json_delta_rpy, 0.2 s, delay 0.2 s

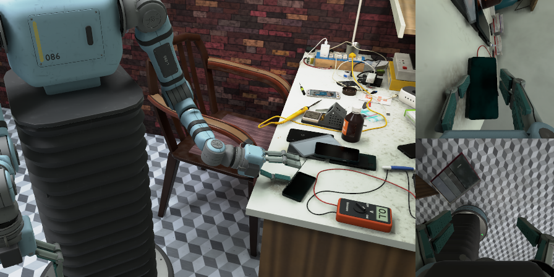R 454 -212 820, 0 0 -100, 0 -100 0, 120. L 322 521 776, 43 86 -26, 26 16 95, 61. Camera 1095 -143 1476, -76 39 -51, 45 89 1

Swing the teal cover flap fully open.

{"left": {"position": {"x": 2.0, "y": 2.2, "z": 2.4}, "rotation": {"roll": -4.6, "pitch": 6.5, "yaw": -1.4}}}
